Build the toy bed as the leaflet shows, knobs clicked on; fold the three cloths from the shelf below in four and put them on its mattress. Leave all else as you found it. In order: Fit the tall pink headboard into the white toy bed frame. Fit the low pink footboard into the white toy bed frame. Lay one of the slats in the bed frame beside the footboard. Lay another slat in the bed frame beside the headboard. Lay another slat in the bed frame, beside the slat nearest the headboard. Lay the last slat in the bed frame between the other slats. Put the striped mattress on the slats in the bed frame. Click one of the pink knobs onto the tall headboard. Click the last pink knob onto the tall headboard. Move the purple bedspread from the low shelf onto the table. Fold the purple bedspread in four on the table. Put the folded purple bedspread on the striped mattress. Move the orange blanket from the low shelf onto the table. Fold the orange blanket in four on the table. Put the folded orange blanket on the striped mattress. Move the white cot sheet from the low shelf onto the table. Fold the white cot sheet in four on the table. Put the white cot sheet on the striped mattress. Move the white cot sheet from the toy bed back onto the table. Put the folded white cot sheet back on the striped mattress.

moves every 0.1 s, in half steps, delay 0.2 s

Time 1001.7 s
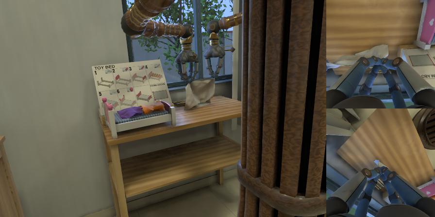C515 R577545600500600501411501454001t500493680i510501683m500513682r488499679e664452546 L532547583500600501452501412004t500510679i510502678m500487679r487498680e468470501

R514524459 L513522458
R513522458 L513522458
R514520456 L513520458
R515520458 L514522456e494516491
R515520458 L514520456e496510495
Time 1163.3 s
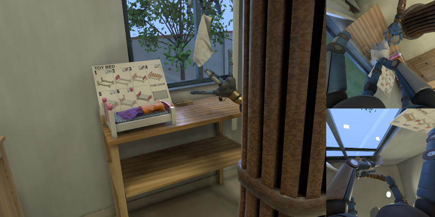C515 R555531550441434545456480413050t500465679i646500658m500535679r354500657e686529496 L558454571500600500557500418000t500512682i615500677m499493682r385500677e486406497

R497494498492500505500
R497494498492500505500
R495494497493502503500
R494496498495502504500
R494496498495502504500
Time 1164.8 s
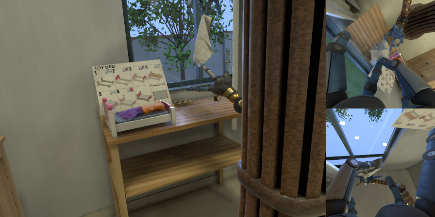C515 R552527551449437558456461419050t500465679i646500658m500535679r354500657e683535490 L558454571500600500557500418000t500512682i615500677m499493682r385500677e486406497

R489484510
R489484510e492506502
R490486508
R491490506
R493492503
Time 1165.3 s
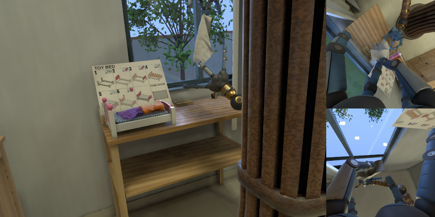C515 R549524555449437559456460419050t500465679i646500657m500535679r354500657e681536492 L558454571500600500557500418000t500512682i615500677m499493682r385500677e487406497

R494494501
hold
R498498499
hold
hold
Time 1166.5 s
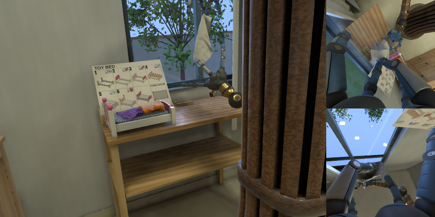C515 R547522557449437559456460419039t500471679i646500658m500530679r354500657e680536492 L558454571500600500557500418000t500512682i615500677m499493682r385500677e487406497

Rt500505500m500494500
Rt500505500m500494500
Rt500505500m500494500
Rt500505500m500494500
Rt500505500m500494500
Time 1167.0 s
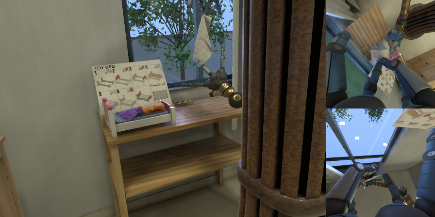C515 R547522557449437559456460419021t500480679i646500658m500521679r354500657e680536492 L558454571500600500557500418000t500512682i615500677m499493682r385500677e487406497

Rt500505500m500494499
Rt500505500m500493499
Rt500505500m500494500
Rt500505500m500495500
Rt500506500m500493501
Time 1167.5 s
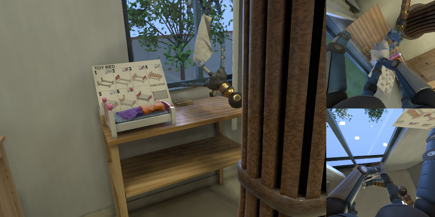C515 R547522557449437559456460419004t500488679i646500658m500512679r354500657e680536492 L558454571500600500557500418000t500512682i615500677m499493682r385500677e487406497

Rt500506500m500493501
Rt500508500m500491499
Rt500507497i499500501m500489496r501500501
Rt500510493i495500504m500482492r506500505
Rt500512492i493500506m500480490r507500506
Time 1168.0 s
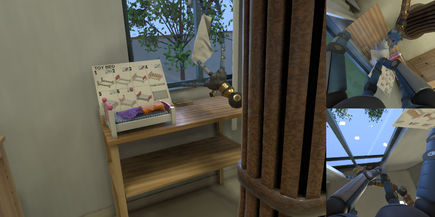C515 R547522557449437559456460419000t500492683i646500658m500510684r354500657e680536492 L558454571500600500557500418000t500512682i615500677m499493682r385500677e487406497

Ri492500506r508500506
Ri492500506r508500506
Ri492500506r508500506
Ri492500505r508500505
Ri492500505r508500505
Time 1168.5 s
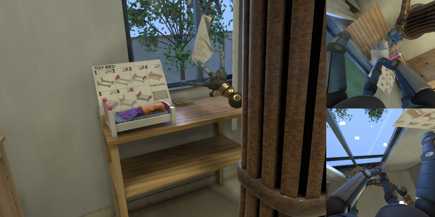C515 R547522557449437559456460419000t500491682i636500666m500507682r364500666e680536492 L558454571500600500557500418000t500512682i615500677m499493682r385500677e487406497

Ri492500505r508500505
Ri492500505r508500505
Ri491500505r509500505
Ri494500503
Ri496500502r505500502
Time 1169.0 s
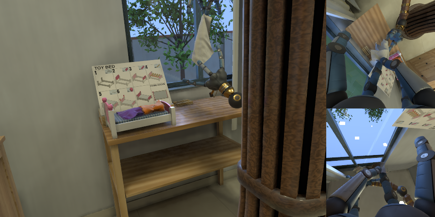C515 R547522557449437559456460419000t500491682i623500674m500507682r377500674e680536492 L558454571500600500557500418000t500512682i615500677m499493682r385500677e487406497

Ri497500501r503500501
Rr503500501
Ri498500501
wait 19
R501496498499500497500t500516491m500479489 L496498495
R502496501500502493500t500517490m500478488 L492500495
R503496502499504490500 L489500495
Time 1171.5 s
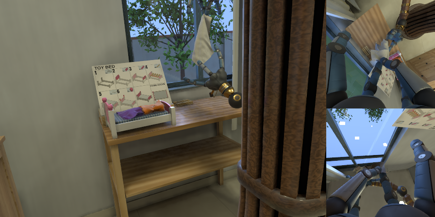C515 R547522557449437559456460419000t500491682i616500677m500507682r385500677e680536492 L558454571500600500557500418000t500512682i615500677m499493682r385500677e487406497

R505494503498504489500 L485500493
R506492506498504485500 L482500491
R507492507497504482500 L478502490e486498496
R509492508497504482500 L477502492
R509492508497506482500 L478500490
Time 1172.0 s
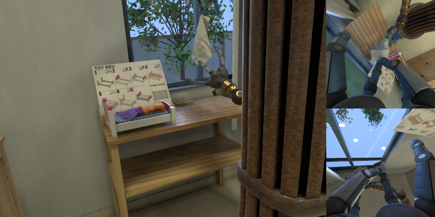C515 R548521558445443561450464421000t500491681i616500677m499507682r385500677e684533491 L555455570500600500557500418000t500512682i615500677m499493682r385500677e483406496

R511492509499506480500 L478502490
R509492508499504480500e523488486 L478502490
R507492507497506482500e520492484 L478502493
R509492508496506481500e519490486 L477502492
R508492510496506481500 L478502490
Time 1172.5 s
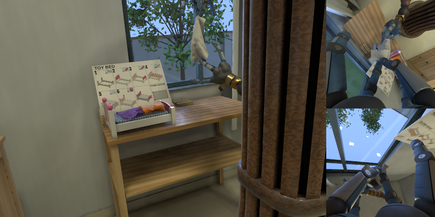C515 R551520562439455565440472425000t500491681i616500677m500507682r385500677e692529488 L549456568500600500557500418000t500512682i615500677m499493682r385500677e478406494

R506492509497506482500 L478502490
R509492508497506482500 L478502490
R509490508497504482500t500516491 L479502492
R507490507497504482500 L479504492
R508492510497506479500 L478504493
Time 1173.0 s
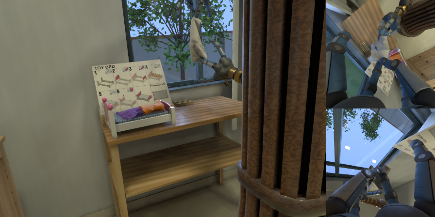C515 R553519565436469570432481430000t500491681i616500677m500507682r385500677e697527485 L543457567500600500557500418000t500512682i615500677m499493682r385500677e472406492

R506492509497506479500 L479506492
R507492507497506482500 L479506492e489500495
R507492507497506482500 L478506493
R507490507496506481500 L479506492501500498500
R508488510495504482500 L479508492500500496500
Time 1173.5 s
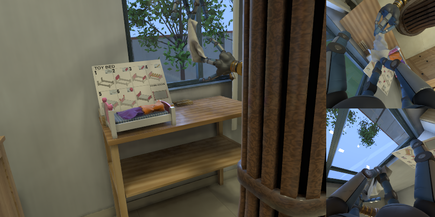C515 R556518568435482574426492433000t500491681i616500677m500507682r385500677e701519489 L538459566500600500557500418000t500512682i615500677m499493682r385500677e467407490

R507488507492502483500 L479508492500500496500
R507488507488500485500 L479508492502500494500
R507486507487498487500 L481510493
R507486507485496486500 L482510491500500496500
R508484505485496486500 L482510491503500495500
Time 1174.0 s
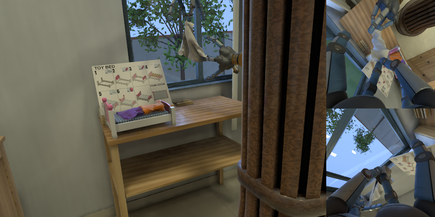C515 R558516571436496576424500436000t500491681i616500677m500507682r385500677e705503500 L533461565503600501557499418000t500512682i615500677m499493682r385500677e460408488

R508484505485498486500 L481512493503500495500
R506484506485498486500 L479512492500500496500e479510492
R506486506485498486500 L481512493502500494500
R506486506485498486500 L481512493
R507484507487496487500 L483514494500500496500
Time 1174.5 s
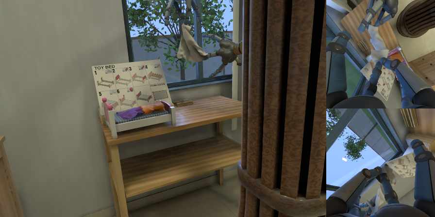C515 R561513574434517573426500433000t500491681i616500677m500507682r385500677e708478511 L528465563508600502557497418000t500512682i615500677m499493682r385500677e453411485

R507484507485496486500 L483512494502500494500
R509486508486498484500 L482512491503500495500
R507486507486498484500 L482512491503500495500
R507484507485496486500 L481512493
R506484506485496486500 L484514492500500496500
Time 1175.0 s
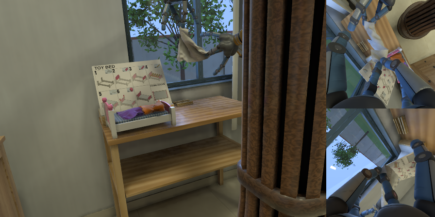C515 R563510576436535568428501431000t500491681i616500677m500507682r385500677e706450518 L523469563512599504556496417000t500512682i615500677m499493682r385500677e446414482

R507484507485498486500 L485514493502500494500
R506486506485498486500 L485514493502500494500
R507486504488496485500e460404496 L485514493502500497500e484510492
R505484503488492485500e465418492 L487514491502500497500
R504482500490490486500e466426490 L489514491502500494500
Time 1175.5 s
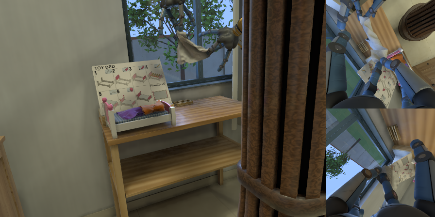C515 R565507578440552560429500429000t500491681i616500677m500507682r385500677e698421519 L519473562517598505556495418000t500512682i615500677m499493682r385500677e440419479

R504482500491488487500e464428489 L488516492503500492500
R503484499494486487500e463430488 L485516493503500492500
R501488498495490490500e465446492 L488514492502500494500
Re484480499 L493508493502500497500
R501496498e504510505
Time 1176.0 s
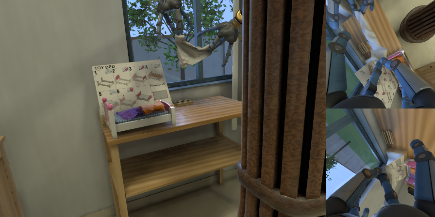C515 R567504579442563551436502423000t500491681i616500677m500507682r385500677e690400515 L517477561522597507556494417000t500512682i615500677m499493682r385500677e435423475

Re513524509
Re516530508 L501498498
Re516534508
Re516534508
Re516536508
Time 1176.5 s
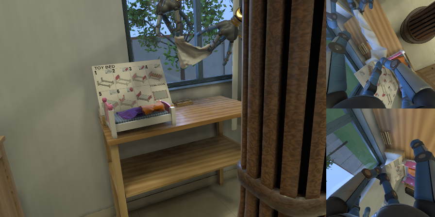C515 R567503579442566548438502421000t500491681i616500677m500507682r385500677e691402514 L516479560524597508556493417000t500512682i615500677m499493682r385500677e433424474

Re516538508
Re516540508
Re518544509
Re519546507
Re517548506
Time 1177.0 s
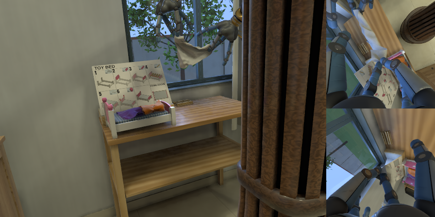C515 R567503579442566548438502421000t500491681i616500677m500507682r385500677e697411515 L516479560524597508556493417000t500512682i615500677m499493682r385500677e433424474

Re517552506
Re515552507
Re515556507
Re512560508
Re513560506
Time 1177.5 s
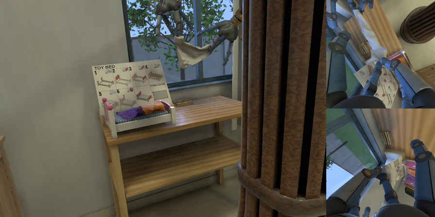C515 R567503579442566548438502421000t500491681i616500677m500507682r385500677e703424515 L516479560524597508556493417000t500512682i615500677m499493682r385500677e433424474

Re511562505
Re510562504
Re507566504
Re504568505
Re502568504
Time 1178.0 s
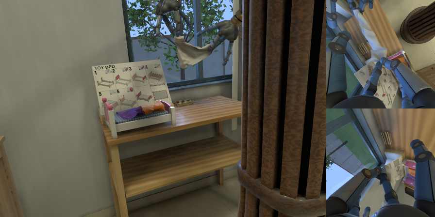C515 R567503579442566547438502421000t500491681i616500677m500507682r385500677e707440516 L516479560524597508556493417000t500512682i615500677m499493682r385500677e433424474

R499494497499494494500e496526507 L496504495501500498500
R502486497496486488500 L493512493502500494500
R502480497493484486500 L490516494503500492500
R499480497493486486500 L488518492503500492500
R501482498493486486500 L494518491503500492500
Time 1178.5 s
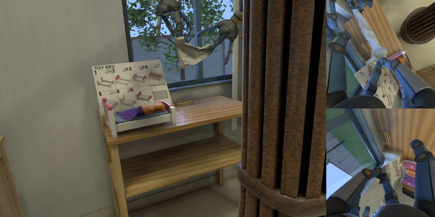C515 R568502579443570544442504418000t500491681i616500677m501507682r385500677e707448516 L515480560526596509556493417000t500512682i615500677m499493682r385500677e432426473

R506484499491486487500 L495518492504500493500
R504484498493486488500 L495518492504500493500
R504482498494486487500 L495518492503500492500
R504482498493486486500 L493520493502500494500
R501484498493486486500 L491520492503500492500e486522489
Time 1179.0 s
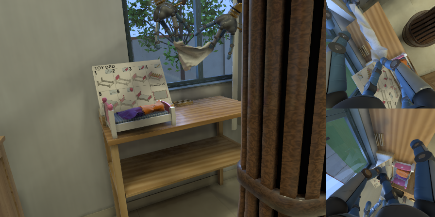C515 R569498578447579531454504411000t500491681i616500677m501507682r385500677e703434518 L514486559532594512555491417000t500512682i615500677m499493682r385500677e426433470

R499484497494486487500e475500524 L494520491503500492500
R502482497494486487500 L494518491503500492500
R504484498491488487500 L493518493503500492500
R501484498491488487500 L494518491503500492500
R501486498494488487500 L495518492503500492500
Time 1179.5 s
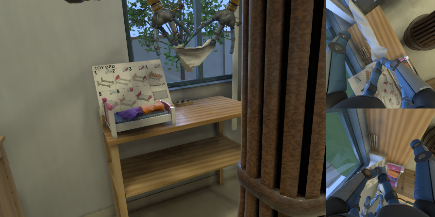C515 R570495578453586520466504406000t500491681i616500677m501507682r385500677e698430522 L513491558538592513554489417000t500512682i615500677m499493682r385500677e422439466

R499488497495488490500 L494516494
R500490496495492492500 L494510494502500497500
R501492498497494493500 L499506494502500497500
R500494496 L499504494
R499496497
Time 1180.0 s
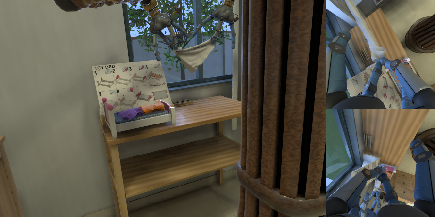C515 R571491578461592510477500403000t500491681i616500677m501506682r385500677e692427526 L511496557543589515554488417000t500512682i615500677m499493682r385500677e419446463

L499498497
hold
hold
hold
hold
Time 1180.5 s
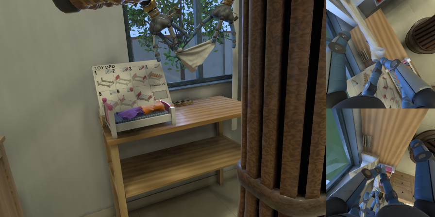C515 R571491578463593508479500402000t500491681i616500677m501506682r385500677e691427527 L511497557544588515554488417000t500512682i615500677m499493682r385500677e418447462

hold
hold
hold
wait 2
R501496498501498498500 L499504497502500497500t500484491i502500499m501519490r498500499
R501496498501496498500 L499508494502500494500t500499496i514500493m501503496r487500493
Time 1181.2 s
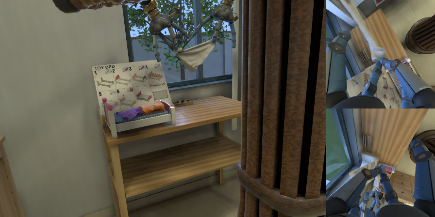C515 R571491578463593508479500402000t500491681i616500677m501506682r385500677e691427527 L511497557544588515554488417000t500512682i615500677m499493682r385500677e418447462

R499496497499496497500 L497512493503500492500t500513497i521500488m501484499r480500488
R501496498499494497500 L499516494505500489500t500519499i522500486m501481496r475500484
R503494499500490496500 L502522494505500484500t500518500i517500487m500473500r482500488
R503494499500490496500e485494509 L503526492506500483500t500510499i511500491m500483499r489500492e489554476
R501494498500490496500 L501528491506498483500t500503499m500491500
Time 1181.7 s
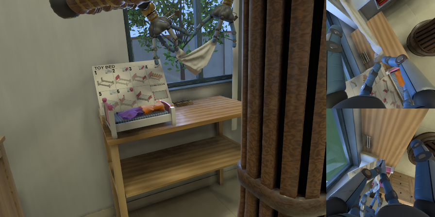C515 R572490578465593507482500402000t500491681i616500677m501506682r385500677e691427527 L512500556549585517553486416019t500523680i635500666m500485679r365500666e416453459

R504492498500490496500 L502528489506500483500
R504492498499488494500 L505528492506500483500
R503494499500488493500 L509526494506500483500
R503496502502490494500 L512526493510496485500
R504494500500490496500 L516526494514492490500
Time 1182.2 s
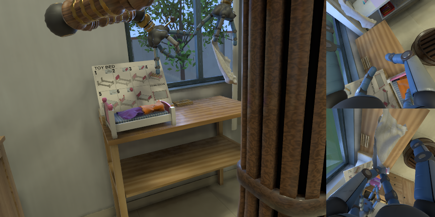C515 R573489579468595504491501400000t500491681i616500677m501506682r385500677e689425529 L513507555561576522551483415045t500532679i646500658m500468679r355500658e413468452

R504492498500490496500 L521524492514490493500
R506494499500490496500 L526524493514490493500e498534477
R504494500499490494500 L526524493514488493500e500532478
R504494500499488494500 L526522493514488493500
R503494499502488494500 L528522494514490493500
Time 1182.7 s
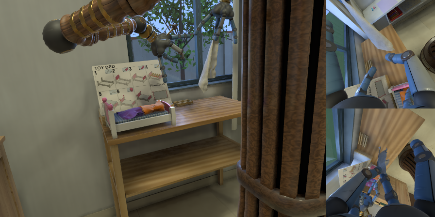C515 R574488579473596501503501400000t500491681i616500677m501506682r385500677e686425530 L518514554568565534554487417045t500532679i646500658m500468679r355500658e412481445

R503494499502490494500 L528524494514490493500
R503494499500490496500e483492508 L528522494514488493500
R503494499500490496500 L528522494515488495500
R506494499499490494500 L528524494515490495500
R506494499499490494500 L528524494514490493500
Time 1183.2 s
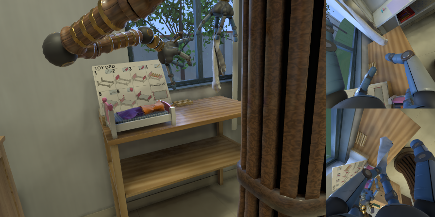C515 R575487580477597498513501401000t500491681i616500677m501506682r385500677e684423532 L526521554567555549562494422045t500532679i646500657m500468679r355500658e413493438

R503494499500490496500 L525520495512490493500
R503494499500492496500 L519514496510492495500e522550483
R501496498502494497500 L515510495508494495500e518536487
R501498498501496498500 L510508495507496497500
L505504496
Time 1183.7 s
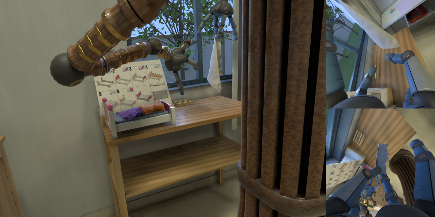C515 R577486580482598496522500402000t500491681i616500677m501506682r385500677e681422533 L532526554565546560568499427045t500532679i646500657m500468679r355500658e419509433

R499498497
hold
hold
hold
hold
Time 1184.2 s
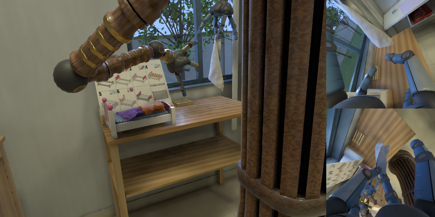C515 R577486580483598496524500403000t500491681i616500677m501506682r385500677e681422533 L534528554565542564570500429045t500532679i646500657m500468679r355500658e421513431

hold
L501500498
hold
hold
hold
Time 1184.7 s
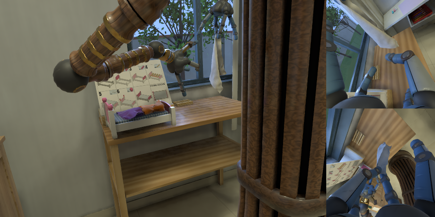C515 R577486580483598496524500403000t500491681i616500677m501506682r385500677e681422533 L534528554565542563570500429045t500532679i646500657m500468679r355500658e421513431

hold
hold
hold
hold
hold
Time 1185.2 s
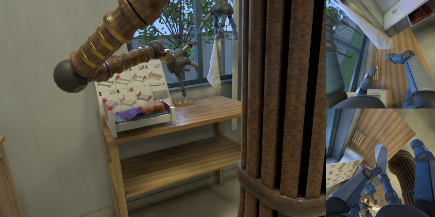C515 R577486580483598496524500403000t500491681i616500677m501506682r385500677e681422533 L534528554565542563570500429045t500532679i646500657m500468679r355500658e421513431

hold
hold
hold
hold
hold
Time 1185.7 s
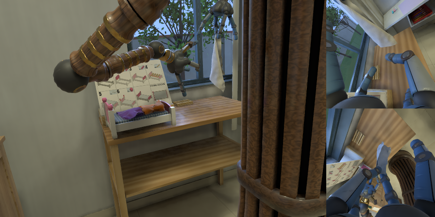C515 R577486580483598496524500403000t500491681i616500677m501506682r385500677e681422533 L534528554565542563570500429045t500532679i646500657m500468679r355500658e421513431

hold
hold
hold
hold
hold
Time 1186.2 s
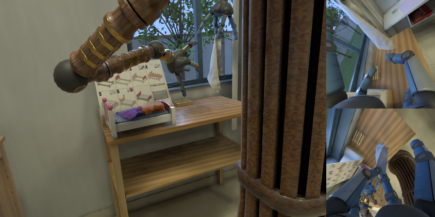C515 R577486580483598496524500403000t500491681i616500677m501506682r385500677e681422533 L534528554565542563570500429045t500532679i646500657m500468679r355500658e421513431

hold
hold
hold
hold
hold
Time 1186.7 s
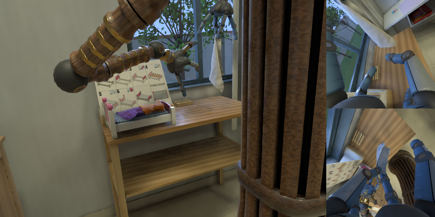C515 R577486580483598496524500403000t500491681i616500677m501506682r385500677e681422533 L534528554565542563570500429045t500532679i646500658m500468679r355500658e421513431

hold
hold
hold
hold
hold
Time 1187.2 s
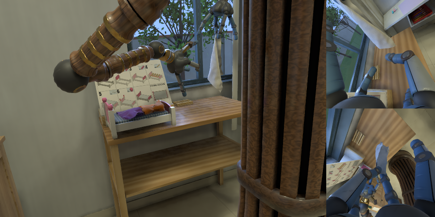C515 R577486580483598496524500403000t500491681i616500677m501506682r385500677e681422533 L534528554565542563570500429045t500532679i646500657m500468679r355500658e421513431

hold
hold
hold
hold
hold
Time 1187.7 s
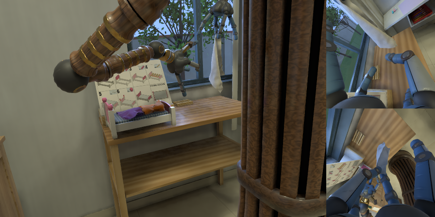C515 R577486580483598496524500403000t500491681i616500677m501506682r385500677e681422533 L534528554565542563570500429045t500532679i646500657m500468679r355500658e421513431

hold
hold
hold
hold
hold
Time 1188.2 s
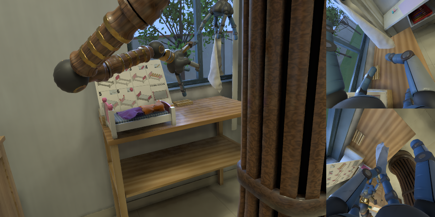C515 R577486580483598496524500403000t500491681i616500677m501506682r385500677e681422533 L534528554565542563570500429045t500532679i646500658m500468679r355500658e421513431

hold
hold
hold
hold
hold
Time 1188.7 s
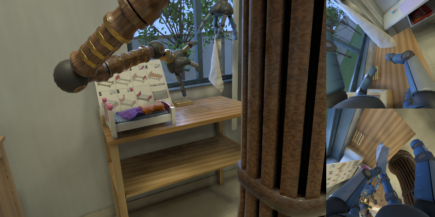C515 R577486580483598496524500403000t500491681i616500677m501506682r385500677e681422533 L534528554565542563570500429045t500532679i646500658m500468679r355500658e421513431

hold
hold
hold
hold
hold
